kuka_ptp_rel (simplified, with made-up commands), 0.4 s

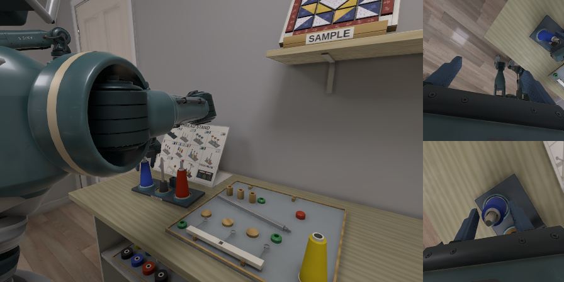R joints 90 13 -105 75 -92 54 14, 560 32 913, 24 29 -93, 78 -63 0, 56. L joints 136 41 -119 72 -59 104 -154, 494 308 1231, 0 0 -100, 0 -100 0, 110. Torso joints 412. Base. Camera -224 -430 1217, 96 20 -22, 20 -98 -1

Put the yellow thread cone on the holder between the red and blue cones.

R: PTP_REL {A1 6.60, A2 7.97, A3 2.60, A4 11.00, A5 2.49, A6 5.05, A7 1.85}
L: PTP_REL {A1 -0.01, A2 -0.06, A3 0.01, A4 -0.04, A5 0.01, A6 0.01, A7 0.02}
